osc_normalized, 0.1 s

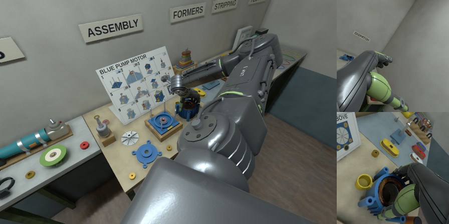R 214 -655 883, 0 -1 -100, -30 -95 1, 92, tips 17 -5 125, 22 104 125, 4 99 126, -14 100 122, -28 96 106. L 432 335 1412, 95 -26 -16, -30 -91 -29, 96, tips 15 12 123, 21 -106 124, 4 -106 125, -13 -107 122, -28 -104 102. Base. Head -65 45. Camera 54 -74 1428, 30 -64 -71, -91 -43 0

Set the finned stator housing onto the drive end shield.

[0.003, -0.001, 0.036, 0.000, 0.000, 0.000, -0.53, 0.000, 0.000, 0.000, 0.000, 0.000, 0.000, 0.000, 0.000, 0.000, 0.000, 0.000, 0.000, 0.000, 0.000, 0.000, 0.002, -0.005, 0.000, 0.000, 0.000, 0.000, -1.00, 0.000, 0.000, 0.000, 0.000, 0.000, 0.000, 0.000, 0.000, 0.000, 0.000, 0.000, 0.000, 0.000, 0.000, 0.000, 0.000, 0.000, 0.000, 0.000, 0.000]
